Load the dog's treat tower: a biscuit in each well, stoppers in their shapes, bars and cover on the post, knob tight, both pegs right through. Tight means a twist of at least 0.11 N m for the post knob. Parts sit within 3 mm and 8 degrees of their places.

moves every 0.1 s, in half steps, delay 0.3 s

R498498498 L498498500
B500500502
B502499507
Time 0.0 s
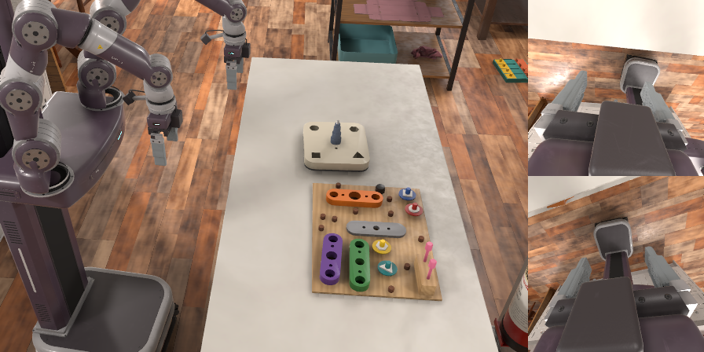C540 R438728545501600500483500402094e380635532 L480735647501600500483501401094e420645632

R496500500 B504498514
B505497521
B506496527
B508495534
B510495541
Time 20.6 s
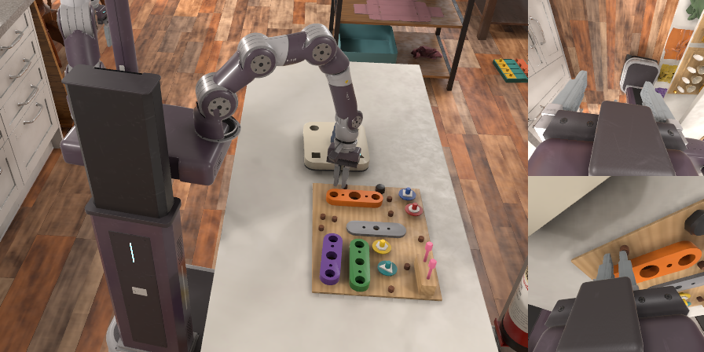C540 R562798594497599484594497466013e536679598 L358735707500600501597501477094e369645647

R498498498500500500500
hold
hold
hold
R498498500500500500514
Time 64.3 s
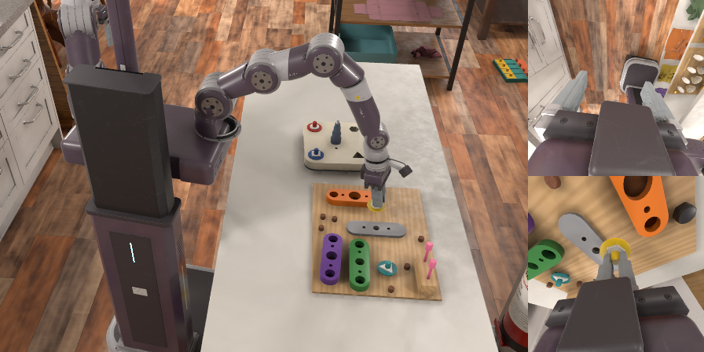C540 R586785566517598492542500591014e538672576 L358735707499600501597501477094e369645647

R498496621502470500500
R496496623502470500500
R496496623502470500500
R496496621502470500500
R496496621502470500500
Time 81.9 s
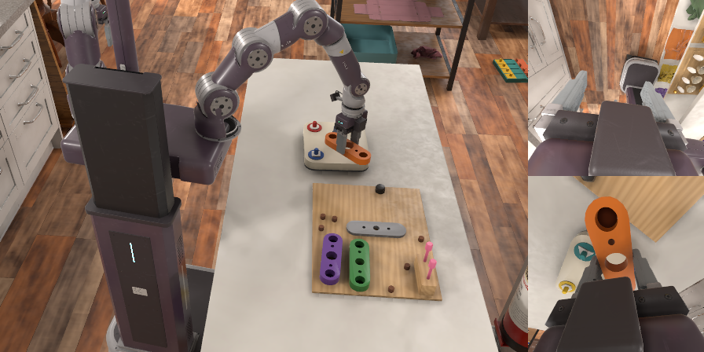C540 R567772616500600500417500444054e525661604 L358735707499600501597501477094e369645647

R487470579502556500500
R493498556502544500500
R494524527502528500500
R497522510502512500500
hold
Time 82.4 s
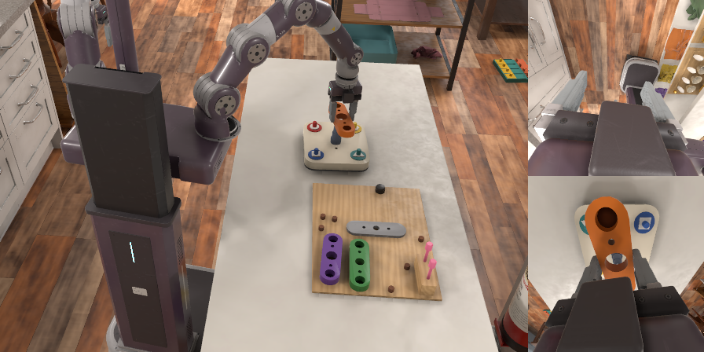C540 R564762639500600500400500496054e520659614 L358735707499600501597501477094e369645647

hold
hold
R501504522500502500500
R502516543
R500540532
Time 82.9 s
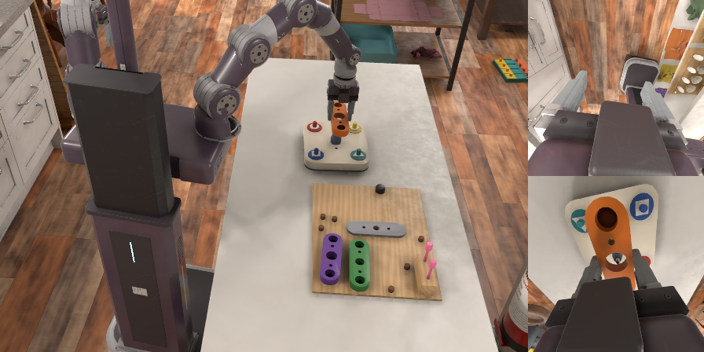C540 R564766641500600501400500504054e521661615 L358735707499600501597501477094e369645647

R499564510
R500574498
R499572496
R498550498
R498528498500500498500
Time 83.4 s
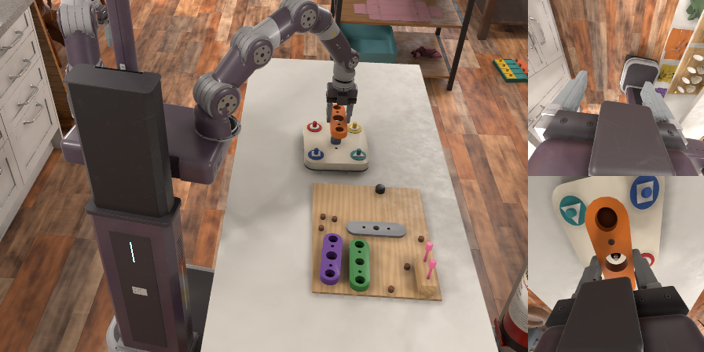C540 R564775647499600501400499505054e524668621 L358735708499600500597501477094e369645647

R498518498
R498516498
R498516500
R498514500
R498508498
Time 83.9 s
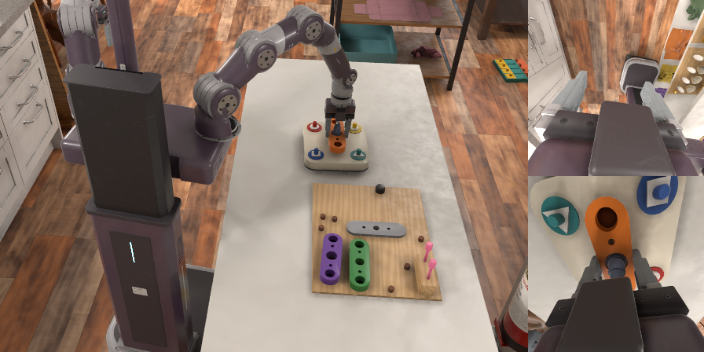C540 R564788647500600501400500505054e528677623 L358735707499600501597501477094e369645647

hold
hold
R498498500500500500510
hold
hold
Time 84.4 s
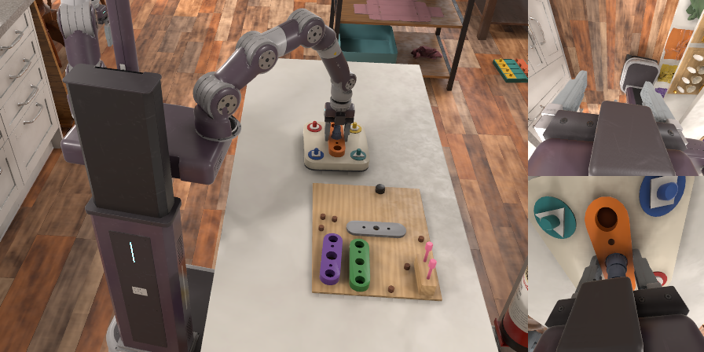C540 R564792647500600501400500505054e529680624 L358735707499600500597501477094e369645647

hold
R498494498
R498474498
R499450496502500500493
R495432479502496500500
R489430458504490503492
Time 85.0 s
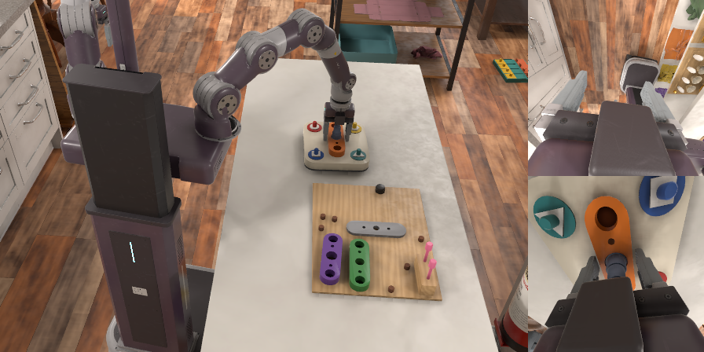C540 R564791647500600501400500505064e528678624 L358735707499600500597501477094e369645647

R484460427506486503500
R477496402508484503492
R476510392509482505500
R474512390509480505492
R474512390510480503500
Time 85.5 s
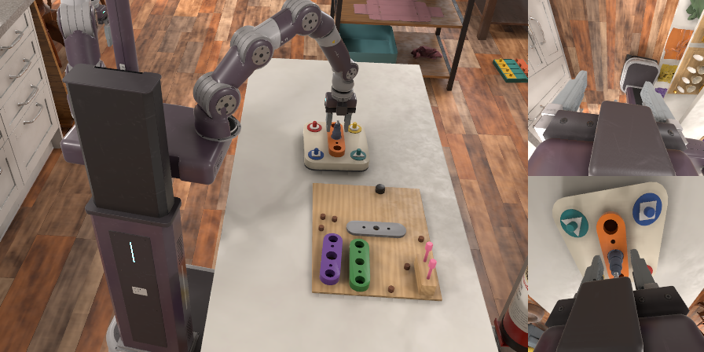C540 R562777638499600504400499499048e525666615 L358735707500600500597501477094e369645647

R474512392510480501495
R472512391510480501500
R472514391510480503500
R474514390508480503500
R476512390508482501500
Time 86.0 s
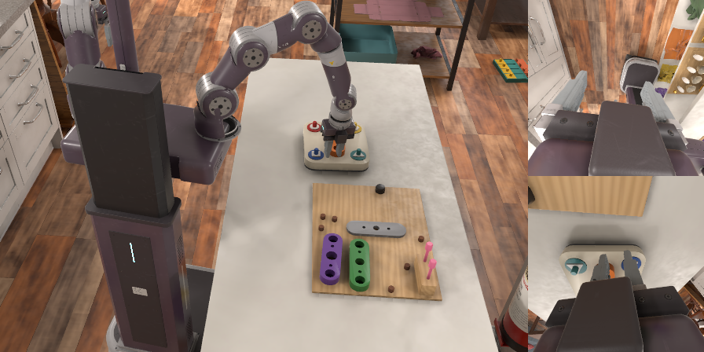C540 R555781606495599514402498478027e528663591 L358735707500600500597501477094e369645647

R474512392508484501500
R475514400506484501500
R483522429504488501500
R489530460502494500500
R494522483
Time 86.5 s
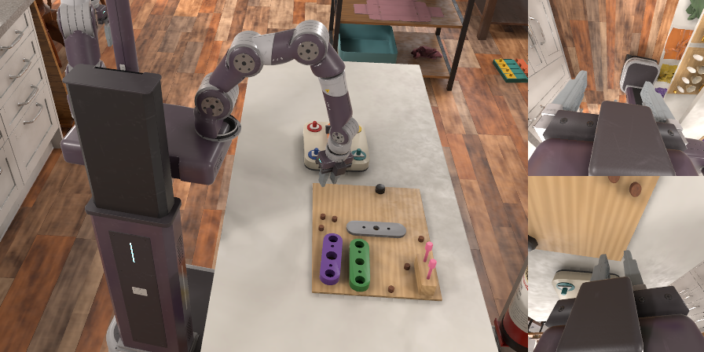C540 R549785579491597522407500463027e528666572 L358735707500600500597501477094e369645647

hold
hold
hold
R493516477
R485536458500498498500
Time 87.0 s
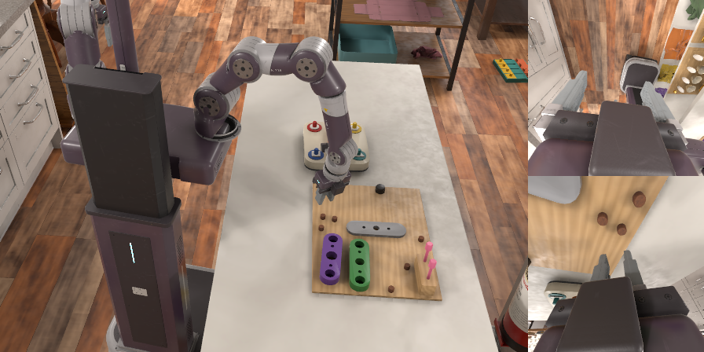C540 R547790568490597524409501458027e528671563 L358735707499600501597501477094e369645647

R488544468
R496538487
R498522498
R498506500498500500500
hold
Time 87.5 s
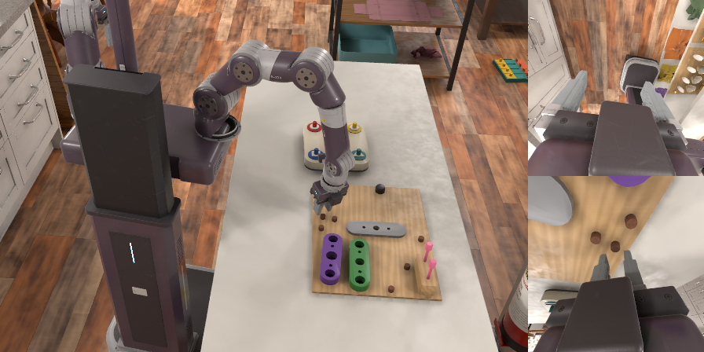C540 R545798562490597524410501457027e530678558 L358735707500600501597501477094e369645647

R498498502500500500485
hold
hold
hold
hold
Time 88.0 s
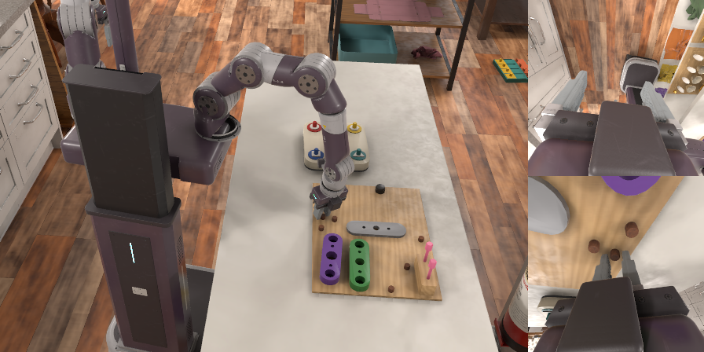C540 R545799562490597523410501457015e530679558 L358735707499600501597501477094e369645647

hold
R501472508
R503446523
R510446560
R516458595
R517464611
R519464616
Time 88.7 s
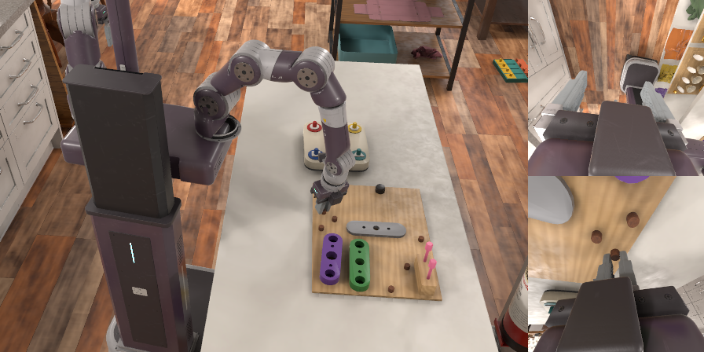C540 R546792566490597523410501457015e529671564 L358735707499600501597501477094e369645647

R521464614502498500500
R521464614
R519464614
R519462616
R519462616502498500500
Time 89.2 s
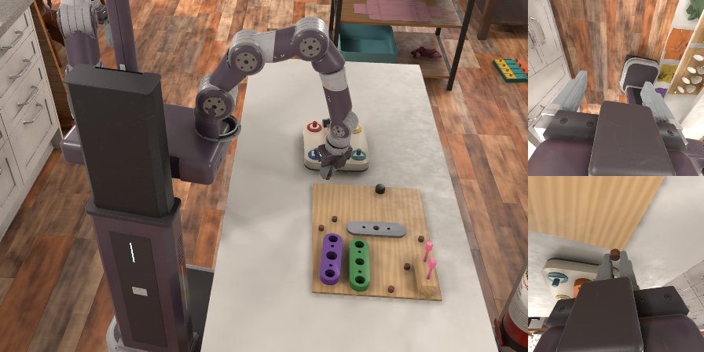C540 R551783597489597522410500456015e528664586 L358735707499600501597501477094e369645647

R519464616
R521464616
R521464616
R519464616
R518472609
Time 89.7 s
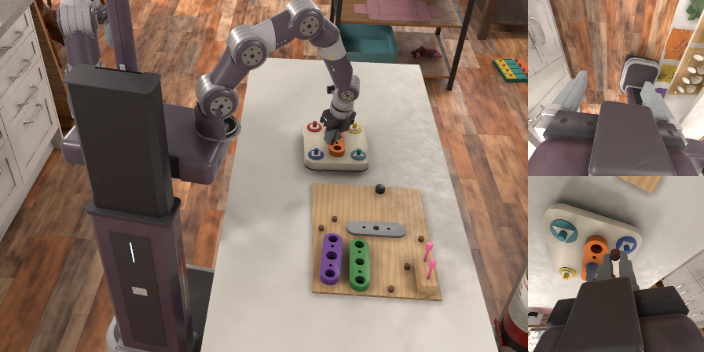C540 R557773629489597522411500455015e524662605 L358735707499600501597501477094e369645647

R514512589
R510554562502498498500
R508568533
R503560510
R500534500
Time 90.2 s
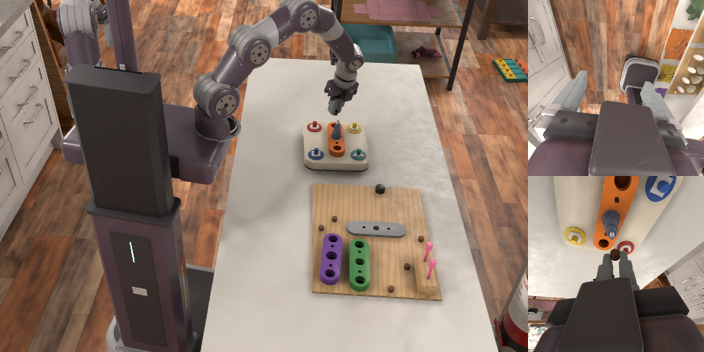C540 R561769655489597522411500455015e524666617 L358735707499600501597501477094e369645647

hold
hold
R498498498502500500500
hold
hold
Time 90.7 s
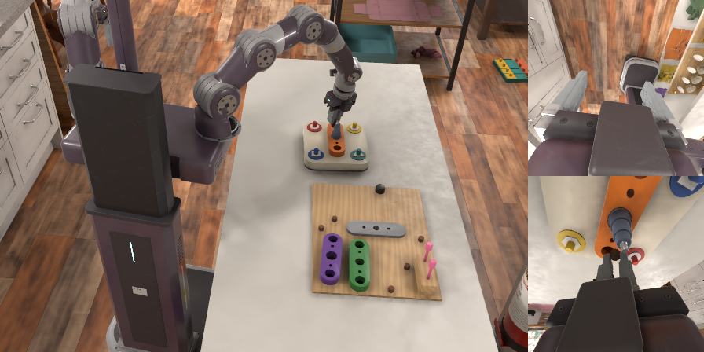C540 R562781659489597523411501454015e528676621 L358735707499600501597501477094e369645647

R505508523
R511518542
R508522531
R503520510
R498516500
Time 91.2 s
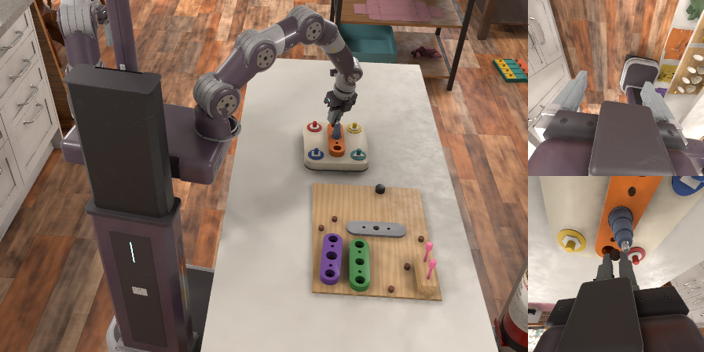C540 R563782663489597523411501454015e529680624 L358735707500600501597501477094e369645647

R497510496
R498504498
hold
hold
hold
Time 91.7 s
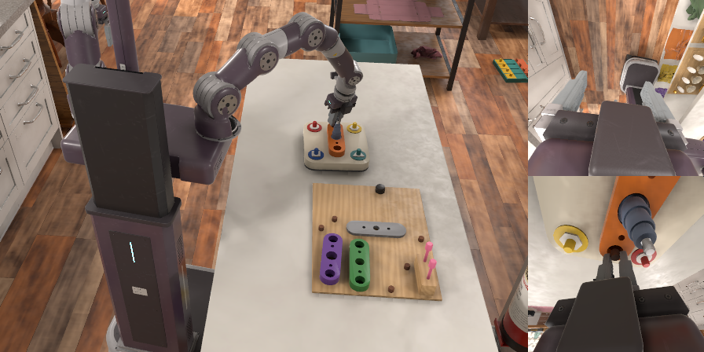C540 R564787665489597524411501454015e530683625 L358735707499600501597501477094e369645647

R498498498500500500509
hold
hold
hold
R498492498
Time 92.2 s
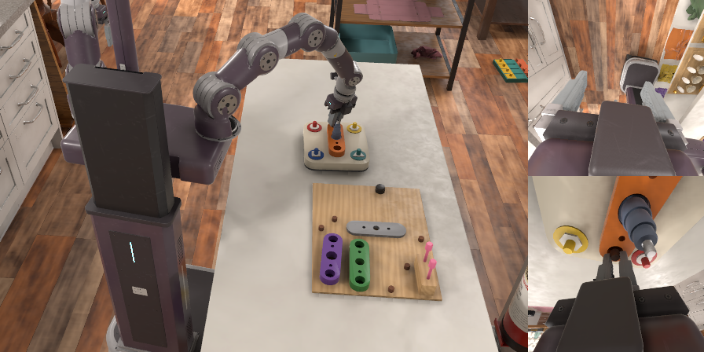C540 R564787666489597523411501454024e530684625 L358735707499600500597501477094e369645647

R499468496
R497440492
R496418473498500498500
R495412449496502497503
R493434418
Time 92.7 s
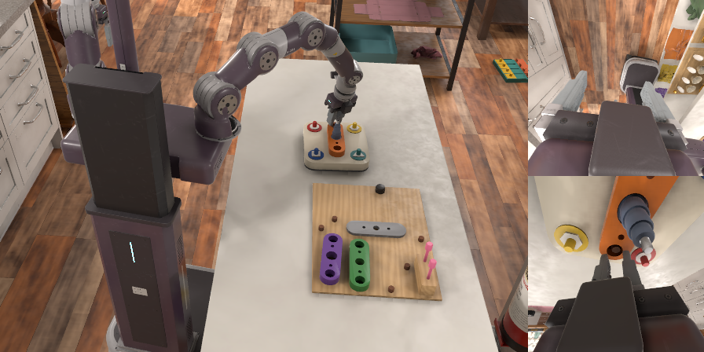C540 R564783665489597524411501454024e528678624 L358735708499600500597501477094e369645647

R490468394496500501500
R489500386496500501500
R489520384496502499500
R489530384496502499500
R489532384496500499500
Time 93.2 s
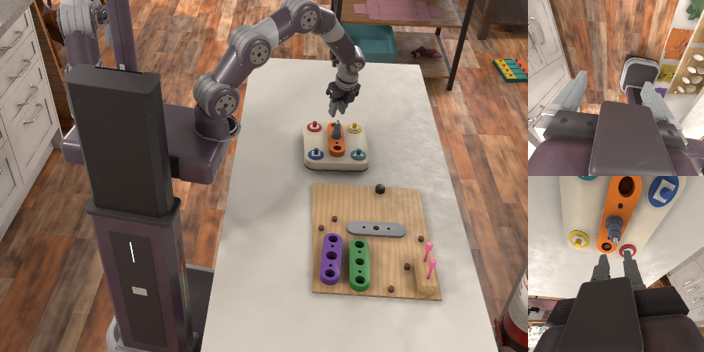C540 R562768645491597522411501455027e524663610 L358735707500600500597501477094e369645647

R489532384496500499500e520500444 Le500502500
R490530382496502499500
R489532384496502499500
R487532383494500499500
R487532383494500497500
